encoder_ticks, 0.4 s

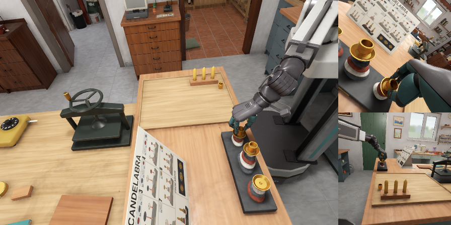R joints -59 81 42 -29 -57 56, 417 487 915, -1 1 -100, 97 24 -1, 19, tips 14 29 122, 25 65 123, 5 62 122, -8 28 64, -17 31 56. Torso joints 697. Base. Camera 579 987 1532, 17 -67 -72, -98 -15 -9
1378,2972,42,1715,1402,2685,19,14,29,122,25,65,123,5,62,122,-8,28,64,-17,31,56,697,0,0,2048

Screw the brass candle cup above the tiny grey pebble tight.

1326,2985,126,1635,1040,3204,4,22,60,108,21,44,117,5,49,116,-8,28,63,-17,31,57,697,0,0,2048
